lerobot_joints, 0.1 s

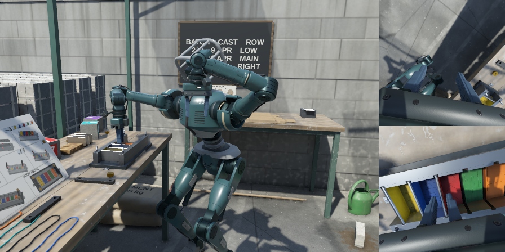R joints 106 46 -99 105 -78 89 115, 446 -192 87, -1 2 -100, -84 -54 0, 20. L joints 136 52 -104 97 -59 109 -81, 401 267 277, 0 0 -100, 79 -62 0, 64. Torso joints 258. Base. Camera 1289 1005 475, -74 -64 -21, -66 75 2
{"right_j1.pos": 106.1, "right_j2.pos": 46.3, "right_j3.pos": -99.2, "right_j4.pos": 105.0, "right_j5.pos": -77.8, "right_j6.pos": 89.0, "right_j7.pos": 115.1, "right_grip.pos": 19, "left_j1.pos": 135.6, "left_j2.pos": 51.8, "left_j3.pos": -103.6, "left_j4.pos": 96.7, "left_j5.pos": -58.8, "left_j6.pos": 109.1, "left_j7.pos": -81.3, "left_grip.pos": 58, "t1.pos": 257.9, "forward.pos": 0.0, "left.pos": 0.0, "turn_left.pos": 0.0}

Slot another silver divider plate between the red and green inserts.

{"right_j1.pos": 107.8, "right_j2.pos": 50.6, "right_j3.pos": -98.3, "right_j4.pos": 102.3, "right_j5.pos": -77.1, "right_j6.pos": 92.7, "right_j7.pos": 108.8, "right_grip.pos": 19, "left_j1.pos": 135.6, "left_j2.pos": 51.8, "left_j3.pos": -103.6, "left_j4.pos": 96.7, "left_j5.pos": -58.8, "left_j6.pos": 109.1, "left_j7.pos": -81.3, "left_grip.pos": 58, "t1.pos": 257.8, "forward.pos": 0.0, "left.pos": 0.1, "turn_left.pos": 0.0}
